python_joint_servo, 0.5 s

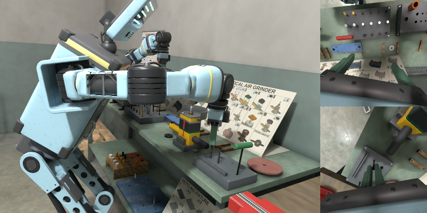R joints 129 42 -99 91 -83 89 -118, 559 -245 98, 0 -1 -100, 25 97 -1, 9. L joints 152 79 -88 122 -65 115 -119, 347 386 255, 2 1 -100, -21 98 0, 106. Torso joints 387. Base. Camera 379 -1048 407, -2 97 -24, 100 3 7
right.servo_j([2.249, 0.729, -1.727, 1.582, -1.443, 1.545, -2.051])
right.gripper.move(0.009)
left.servo_j([2.650, 1.378, -1.537, 2.130, -1.140, 2.006, -2.081])
left.gripper.move(0.106)
torso.move(0.387)
base.move(0.000, 0.000, 0.000)

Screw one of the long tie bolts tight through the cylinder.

right.servo_j([2.380, 0.694, -1.683, 1.550, -1.341, 1.674, -2.038])
right.gripper.move(0.000)
left.servo_j([2.650, 1.379, -1.536, 2.130, -1.141, 2.006, -2.082])
